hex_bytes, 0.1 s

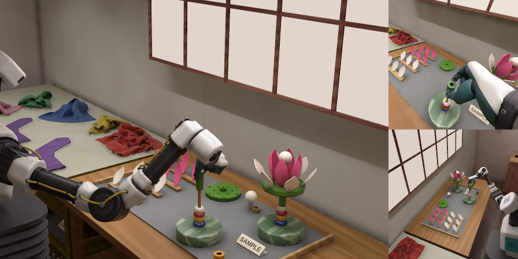R 28 690 1564, -31 88 37, 57 -14 81, 10, tips 15 28 124, 16 61 125, 6 45 63, -10 42 56, -22 42 51. Base. Camera 915, 0 33 94, 100 -1 0

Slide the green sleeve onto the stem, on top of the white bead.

7A47E28AE800800800FFF800800800800800800800800800800800800800800800800800800
